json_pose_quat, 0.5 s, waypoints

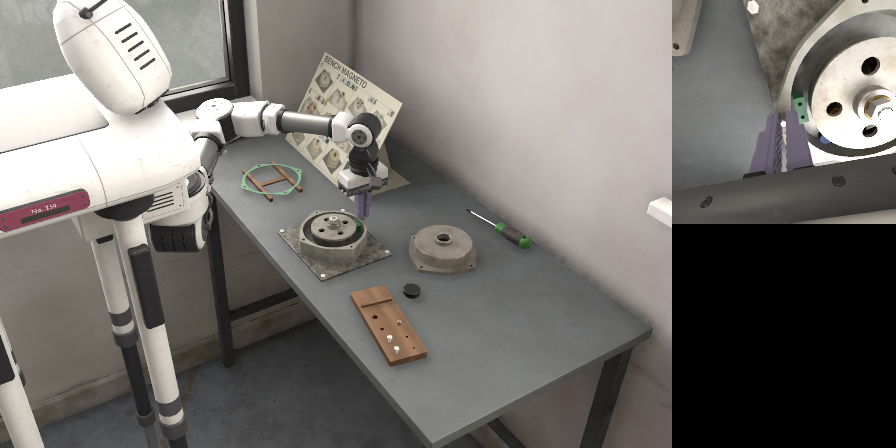R 702 18 68, 0 0 -100, -100 2 0, 6. Base. Camera -118 -1211 1065, 42 70 -57, 85 -52 0
{"arm": {"position": [0.702, 0.018, 0.068], "rotation": [0.002, -0.700, 0.714, 0.001], "gripper": 0.006}, "base": [0.000, 0.000, 0.000]}

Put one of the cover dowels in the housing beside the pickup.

{"arm": {"position": [0.702, 0.018, 0.061], "rotation": [0.002, -0.701, 0.713, 0.001], "gripper": 0.000}}
